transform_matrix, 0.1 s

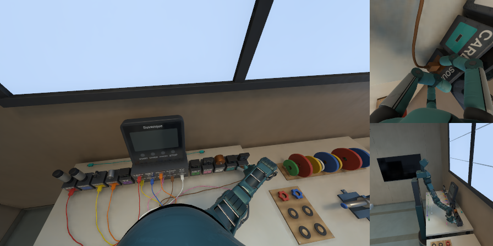R 388 -425 35, 59 -3 -81, 81 -2 59, 42, tips 0 30 106, 25 14 145, -26 15 148. Base. Head -8 45. Camera 108 -12 805, 70 -10 -71, -14 -99 0
matrix: 0.035 0.808 0.589 0.388 0.999 -0.021 -0.030 -0.425 -0.012 0.589 -0.808 0.035; gripper: 0.042; thumb: 0.000 0.030 0.106; index: 0.025 0.014 0.145; middle: -0.026 0.015 0.148
base: 0.000 0.000 0.000
head: -0.145 0.790

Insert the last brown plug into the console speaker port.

matrix: 0.030 0.807 0.590 0.391 0.999 -0.017 -0.028 -0.426 -0.013 0.590 -0.807 0.036; gripper: 0.047; thumb: 0.000 0.029 0.106; index: 0.033 0.018 0.150; middle: -0.022 0.013 0.152
